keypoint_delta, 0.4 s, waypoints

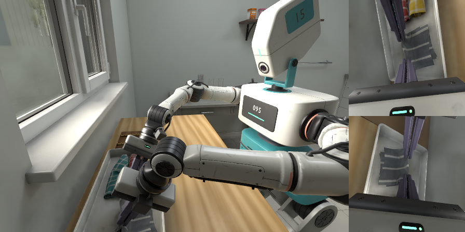R -150 409 444, -37 78 -51, -87 -48 -9, 3. L -137 413 359, -48 85 21, 87 48 8, 3. Base. Camera 485, -1 34 94, 100 1 0

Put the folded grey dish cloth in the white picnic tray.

R485513498491495500500499501 L485513498490496500498499501 B500500500
